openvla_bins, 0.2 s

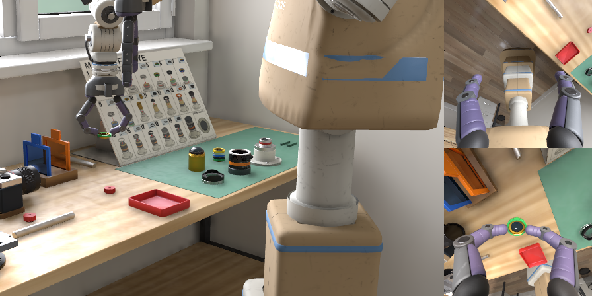R -283 -30 1698, -4 96 27, 93 -6 37, 28, tips 0 -24 130, 0 20 131. L -156 -131 1194, -3 96 26, -5 -26 96, 126, tips 0 75 146, 0 -74 147. Base. Camera 546, 3 -96 -26

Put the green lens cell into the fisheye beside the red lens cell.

143 118 133 128 128 128 26 128 128 128 128 128 128 128 128 128 128 128 128 255 128 128 128 128 128 128 128 128 128
